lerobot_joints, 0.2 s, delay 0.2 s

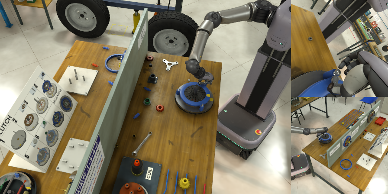R joints 90 39 65 64 134 91 51, 473 -187 77, -3 3 -100, -82 57 4, 12, tips 15 22 90, 15 57 92, 5 37 58, -9 35 51. Torso joints 798. Base. Camera 1463 282 1244, -46 -43 -78, -69 73 0
{"j1.pos": 89.9, "j2.pos": 39.1, "j3.pos": 64.6, "j4.pos": 64.5, "j5.pos": 134.0, "j6.pos": 90.6, "j7.pos": 50.9, "grip.pos": 15, "thumb_x.pos": 14.7, "thumb_y.pos": 22.1, "thumb_z.pos": 90.3, "index_x.pos": 14.5, "index_y.pos": 56.7, "index_z.pos": 91.5, "middle_x.pos": 5.3, "middle_y.pos": 36.9, "middle_z.pos": 58.3, "ring_x.pos": -8.9, "ring_y.pos": 35.2, "ring_z.pos": 50.8, "t1.pos": 798.1, "forward.pos": 0.0, "left.pos": 0.0, "turn_left.pos": 0.0}

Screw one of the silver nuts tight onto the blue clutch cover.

{"j1.pos": 93.6, "j2.pos": 27.6, "j3.pos": 58.6, "j4.pos": 69.2, "j5.pos": 111.5, "j6.pos": 102.9, "j7.pos": 9.9, "grip.pos": 15, "thumb_x.pos": 14.8, "thumb_y.pos": 22.1, "thumb_z.pos": 90.3, "index_x.pos": 14.5, "index_y.pos": 56.8, "index_z.pos": 91.5, "middle_x.pos": 5.3, "middle_y.pos": 36.9, "middle_z.pos": 61.7, "ring_x.pos": -8.9, "ring_y.pos": 34.2, "ring_z.pos": 54.8, "t1.pos": 798.1, "forward.pos": 0.1, "left.pos": -0.1, "turn_left.pos": 0.0}
